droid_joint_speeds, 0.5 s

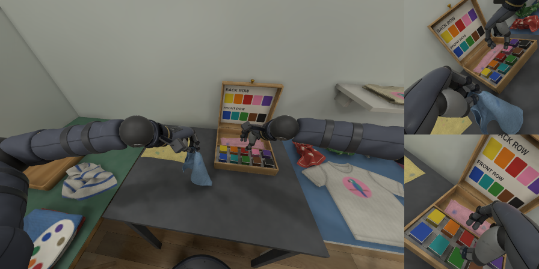R joints 101 48 -109 112 -124 52 -104, 571 -147 940, 4 16 -99, 99 9 6, 39, tips 15 20 124, 24 74 125, 6 74 125, -10 40 66, -21 39 60. L joints 82 53 -78 133 57 -63 61, 455 74 999, 7 -22 -97, -87 46 -17, 0, tips 20 -52 120, 31 -57 126, 5 -44 120, -10 -43 56, -22 -42 51. Torso joints 655. Base. Head 5 42. Camera 134 8 1373, 74 7 -67, 9 -100 0

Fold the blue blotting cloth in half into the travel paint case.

[-0.02, -0.15, 0.04, 0.08, -0.04, 0.14, 0.17, 0.59, 0.000, 0.000, 0.000, 0.000, 0.000, 0.000, 0.000, 0.000, 0.000, 0.000, 0.000, 0.000, 0.000, 0.000, 0.000, -0.14, 0.17, -0.04, -0.04, -0.12, 0.09, -0.01, 1.00, 0.000, 0.000, 0.000, 0.000, 0.000, 0.000, 0.000, 0.000, 0.000, 0.000, 0.000, 0.000, 0.000, 0.000, 0.000, 0.000, 0.000, 0.000, 0.000, 0.00, 0.00]
